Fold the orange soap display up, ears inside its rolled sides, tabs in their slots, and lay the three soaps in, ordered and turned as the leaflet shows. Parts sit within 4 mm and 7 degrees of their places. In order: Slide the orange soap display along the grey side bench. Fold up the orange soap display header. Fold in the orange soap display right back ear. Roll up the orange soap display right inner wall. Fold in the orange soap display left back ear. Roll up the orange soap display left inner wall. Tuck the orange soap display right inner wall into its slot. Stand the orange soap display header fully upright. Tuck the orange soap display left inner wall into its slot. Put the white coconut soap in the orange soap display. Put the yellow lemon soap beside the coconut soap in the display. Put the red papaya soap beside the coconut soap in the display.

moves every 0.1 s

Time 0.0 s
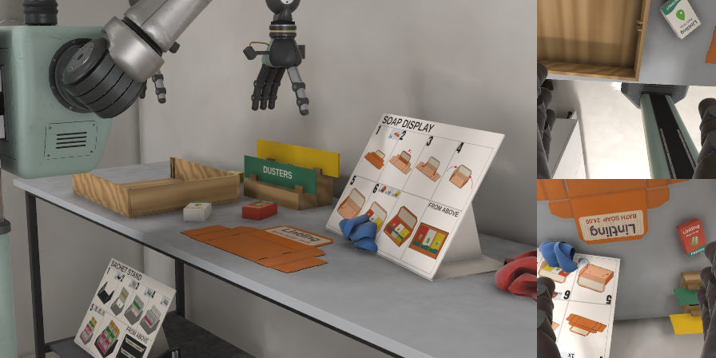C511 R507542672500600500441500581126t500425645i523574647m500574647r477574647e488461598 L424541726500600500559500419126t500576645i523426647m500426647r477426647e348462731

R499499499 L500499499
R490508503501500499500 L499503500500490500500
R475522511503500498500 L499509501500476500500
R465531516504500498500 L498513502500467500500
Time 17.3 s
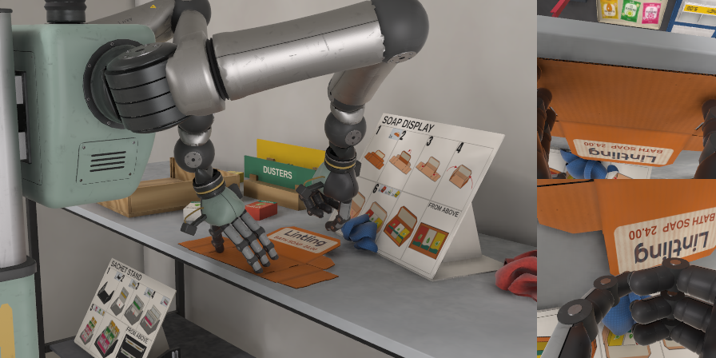C511 R532597624493589545435462566000t500500645i523511608m500511608r477511608e545502524 L487611615536591522438506578126t500578644i523422645m500426647r477426647e457493651

Lt500471508i500535509
R500500500 Li500536508
R506505498498499502500 Lt500470508i500537508
R513510497496498504500 Lt500469508i500538508
R516515500493499508500
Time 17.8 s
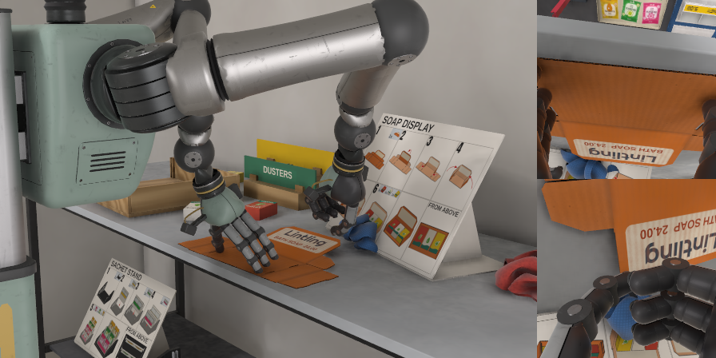C511 R535600623488591541436462567000t500500645i523511608m500511608r477511608e545503525 L487611615536590522438506578126t500578644i523422645m500426647r477426647e457493651

R515517504491499511500 Lt500468508i500539508
R510518505492500510500 Li500540508
R505517505494500508500 Lt500467508
R502516503496500504500 Li500541508
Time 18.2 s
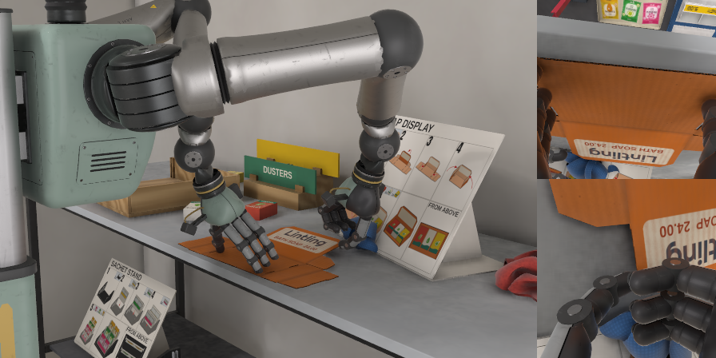C511 R539608624475592531441460571000t500500645i523511608m500511608r477511608e545508534 L487611615536591522438506578126t500578644i523422645m500426647r477426647e457493651

R500515502 Lt500467508i500542508
R498509503 Lt500466508i500543508
R496503505
R495500507 Li500544508
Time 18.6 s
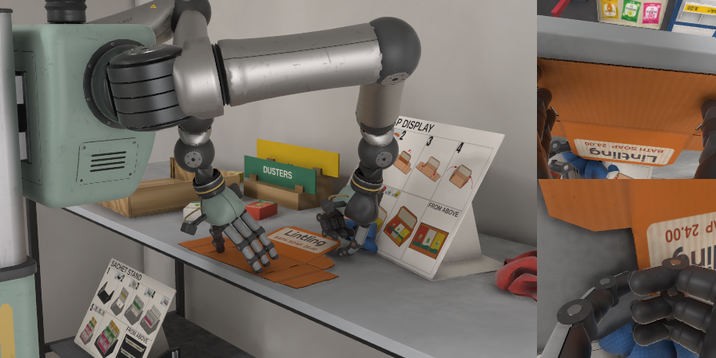C511 R538611626475592530441461571000t500500645i523511608m500511608r477511608e544510537 L487611615536590522438506578126t500577644i523423645m500426647r477426647e457493651

R495500507 Lt500465508i500545508
R496499505501500499500
R497497503 Li500546508
R498495501501500499500 Li500547508
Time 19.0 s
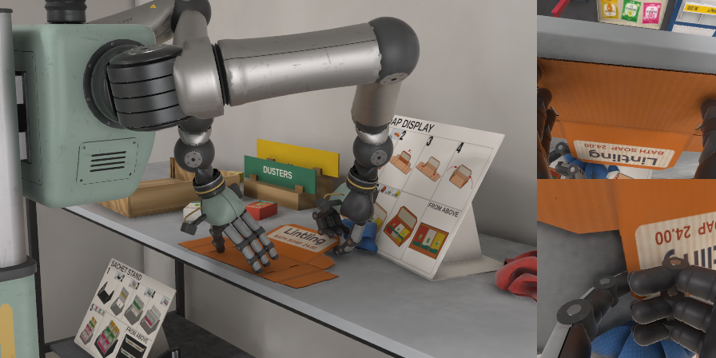C511 R536610628476592531441461570000t500500645i523511608m500511608r477511608e544510538 L487611615536590522438506578126t500577644i523423645m500426647r477426647e457493651

R499494501502500498500
R499494501502500498500e500492495 Li500548507
R498494500502500498500e499493498 Lt500466508
R498494500502500497500e500496496 Li500548507
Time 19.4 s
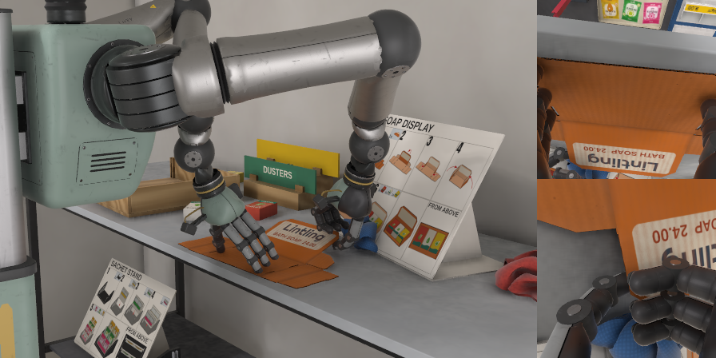C511 R536608627479592534439461569000t500500645i523511608m500511608r477511608e544508536 L487611615537590522438506578126t500577644i523423645m500426647r477426647e457493651

R498493500 Li500549507
R498493500502500498500t500501500
R498494500502500497500 L498517501i500547507
R498494500502500498500 Lt500468507
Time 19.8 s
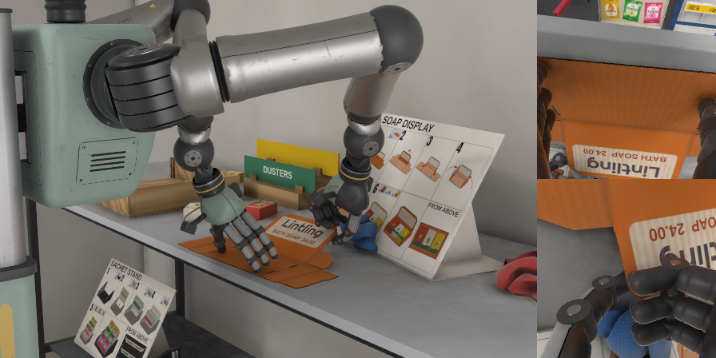C511 R535605627482591536438461568000t500499645i523511608m500511608r477511608e544506533 L487611615537590522439506579126t500575645i523426647m500426647r477426647e457493652

R497493499502500498500 Lt500469507
R497492499502500497500 Lt500470507
R496492498502500497500t500502499 Li500544506
R496491498503500497500
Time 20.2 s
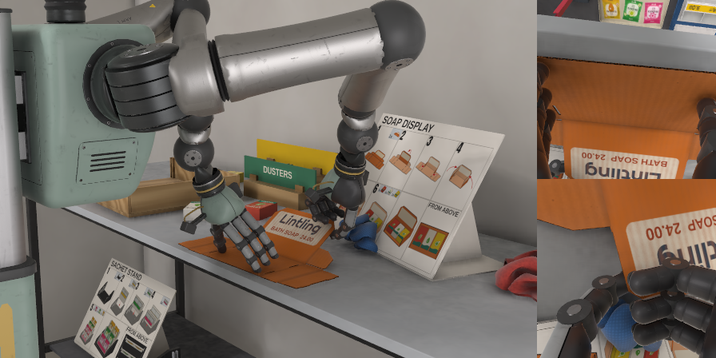C511 R534602626486591539437461567000t500499646i523511608m500511608r477511608e545504530 L487611615537590521439506579126t500574646i523427647m500426647r477426647e457493652

R495490497503500496500t500503499 Lt500471507
R494490497503500495500 Li500543506
R494490497503500496500 Lt500472507
R496494498502500498500
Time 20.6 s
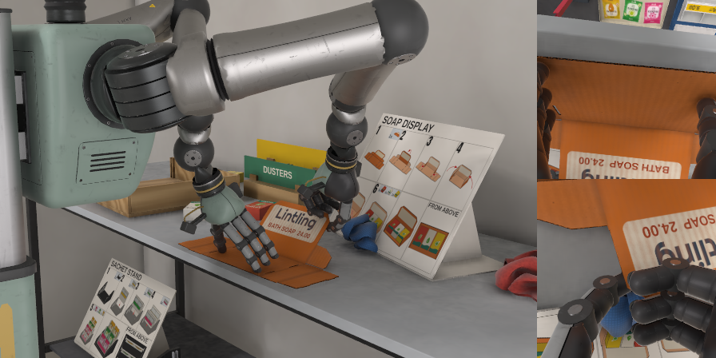C511 R531597624492589544434462565000t500500645i523511608m500511608r477511608e545502525 L487611615537590521439506579126t500574646i523427647m500426647r477426647e457493652

Lt500473506
Rt500502499 Li500542506
Lt500474506
hold
Lt500475506
R499500501 Li500541506
R499500502 Lt500476506
Rt500502498
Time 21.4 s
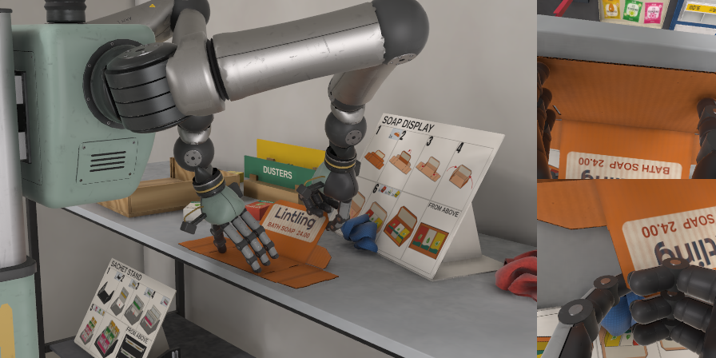C511 R531597625492589545434462565000t500500645i523511608m500511608r477511608e545502525 L487611615537590521439506579126t500574646i523427647m500426647r477426647e457493652

hold
Lt500477506i500540506
Rt500501499
R503502498 Lt500478506
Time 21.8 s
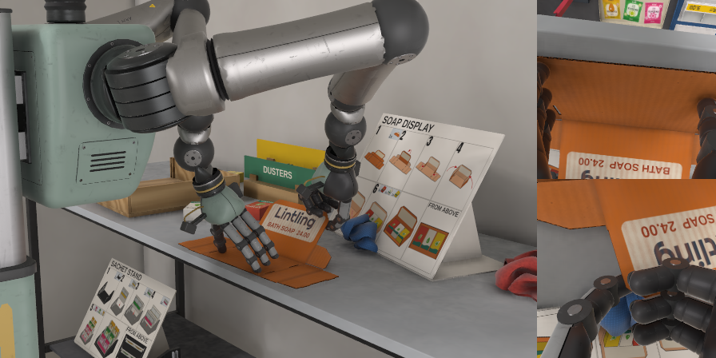C511 R531597625492589545434462565000t500501644i523511608m500511608r477511608e545502525 L487611615537590521439506579126t500574646i523427647m500426647r477426647e457493652

R510505493498500502500 Li500539506
R515511492496500505500 Lt500479506
R515518497494500507500t500500501e501508510 Li500539507
R513525503492500509500t500499501e500511523 Li500538507
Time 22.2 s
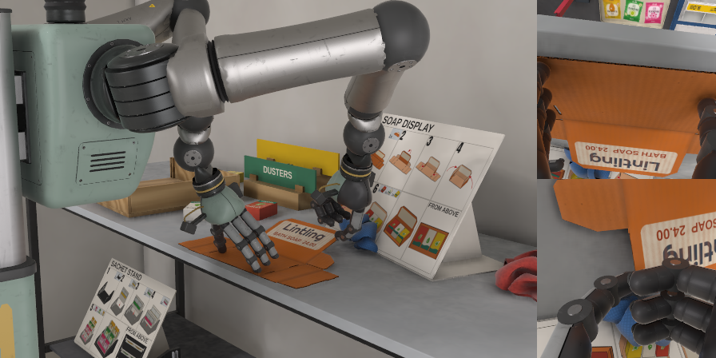C511 R536602622486591540437461567000t500501644i523511608m500511608r477511608e545505525 L487611615537590521439507579126t500575645i523428647m500426647r477426647e457493652

R511529508490500511500e498513534 Lt500479506
R508524507492501509500 Lt500480506i500537506
hold
R498502504 Li500536506
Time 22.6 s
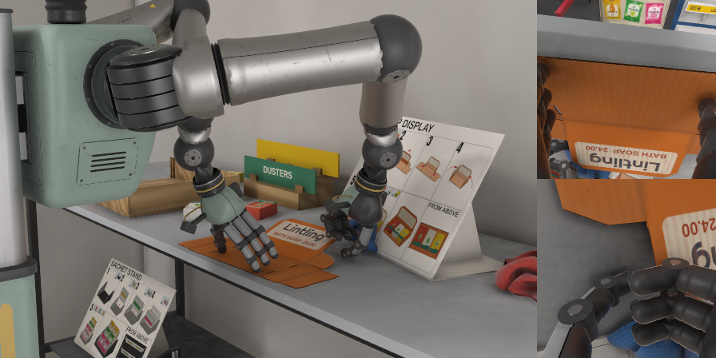C511 R540611624475592531442461571000t500501645i523511608m500511608r477511608e544509536 L487611615537590521439507579126t500575645i523428648m500426647r477426647e457493652

R492500509500500500500 Lt500481506
R489501514 Li500535506
R488500516
R490495512498500498500 Lt500481506i500534506
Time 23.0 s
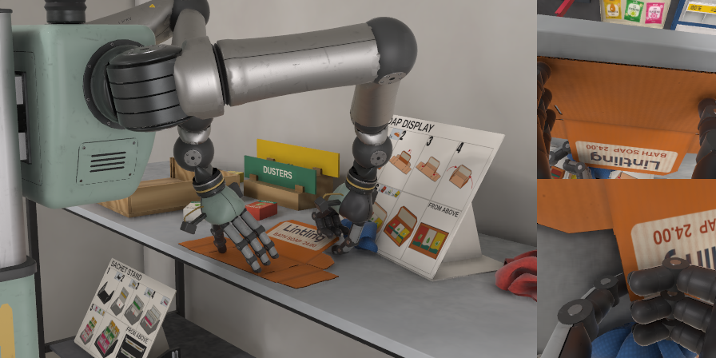C511 R535611629475592530442461571000t500501645i523511608m500511608r477511608e544510540 L487611615537590521439507579126t500575645i523428648m500426647r477426647e457493652

R493487505495500496500 Li500533506
R493479498495500496500 Lt500482506
R490474494496500497500 Lt500482505i500532506
R487473491
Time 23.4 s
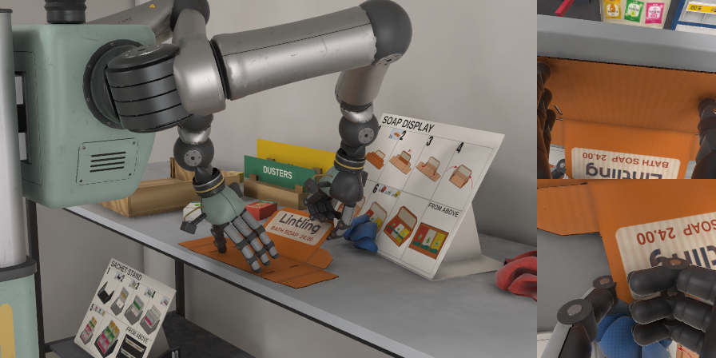C511 R531601628480595524440469574000t500500645i523511608m500511608r477511608e542503542 L487611615537590521439507579126t500575645i523428648m500426647r477426647e457493652

R485475489e499481486 Lt500483505
R482478486 Li500531505
R479481483
R476485482 Li500530505
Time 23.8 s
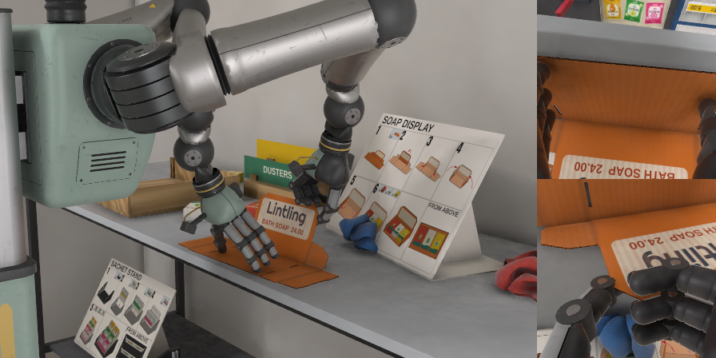C511 R523592621480595525440468573000t500498646i523511608m500511608r477511608e542497534 L487611615537590521439507579126t500575645i523428647m500426647r477426647e457493652

R474490480 Lt500484505
R474496481t500503499 Li500529506
R475500480e500496488
R480502484 Li500528506
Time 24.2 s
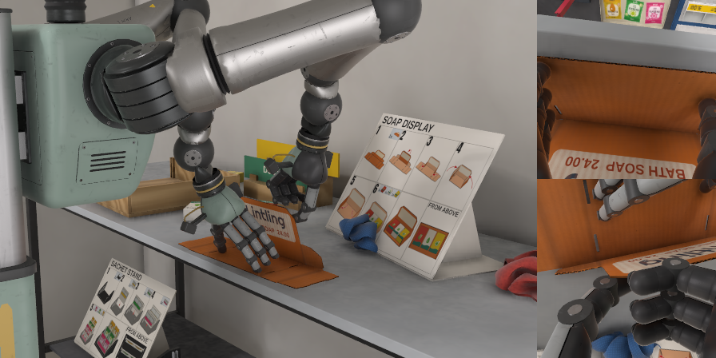C511 R513591613481595524440469573000t500500645i523511608m500511608r477511608e542495527 L487611615537590521439507579126t500575645i523428647m500426647r477426647e457493652

hold
R505500505 Lt500485505i500527506
R521499515
R531501518500494500500
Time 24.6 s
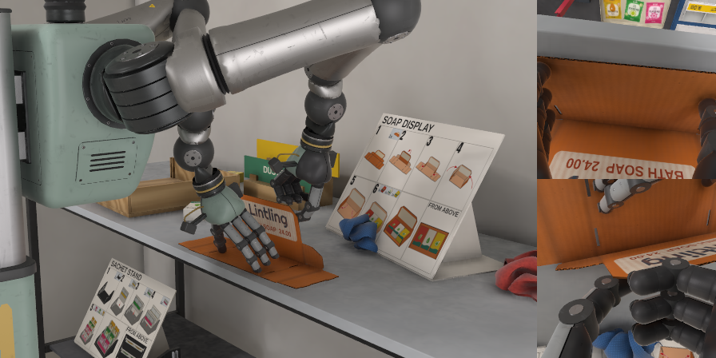C511 R517591615480595524439469573000t500501645i523511608m500511608r477511608e542495528 L487611615537590521439507579126t500575645i523428647m500426647r477426647e457493652

R535506514499484499500 Li500526506
R533510509499475499500t500499500e495498524
R528511504499470499500e493495526 Li500525507
R522509501500467498500e494499525 Lt500486505
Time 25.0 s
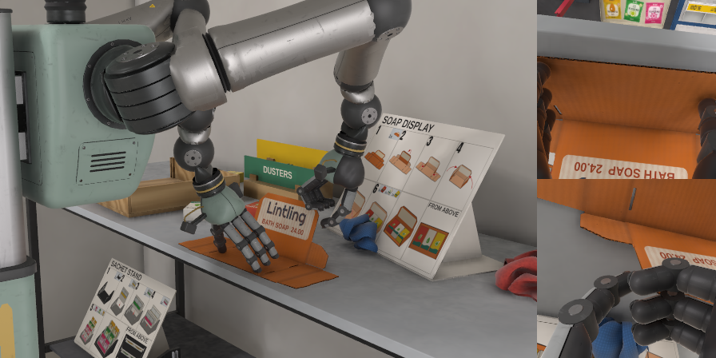C511 R529594617474595515418470549000t500501645i523511608m500511608r477511608e540494537 L487611615537590521439507579126t500575645i523428647m500426647r477426647e457493652

R514506499500467498500e494502524 Li500524507
R510506497500466498500e494503524 Li500524506
R509505496500466498500e493502524
R509505496500465498500e493504523 Lt500487504i500523505
